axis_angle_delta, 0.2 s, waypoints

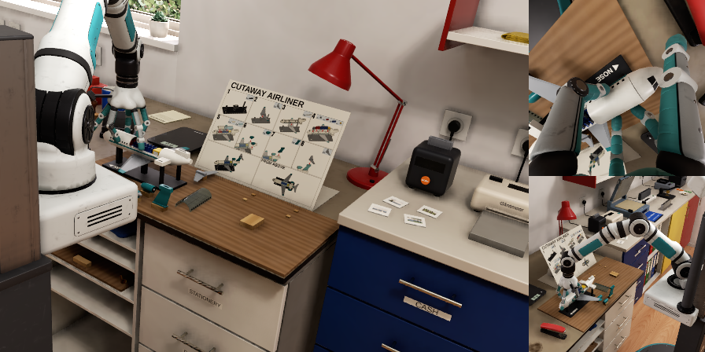R 543 383 109, 0 -1 -100, 100 10 -1, 46, tips 0 -31 146, 99 -32 140, 19 25 146, -18 25 146, -89 -29 145. Base. Camera -449 -786 661, 77 51 -39, 60 -79 13

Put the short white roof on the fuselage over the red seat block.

position: 0.0 0.0 0.0; gripper: 5.1; thumb: 0.0 -0.4 0.0; index: 0.0 0.0 0.0; middle: 0.2 0.3 0.0; ring: -0.2 0.3 0.0; little: 0.0 0.0 -0.1
base: 0.0 0.0 0.0
